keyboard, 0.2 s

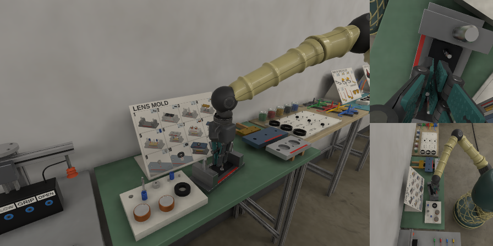R 125 391 580, -1 100 0, -69 0 73, 7. Camera 475, -1 38 92, 100 2 0

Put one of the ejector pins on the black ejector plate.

> z12
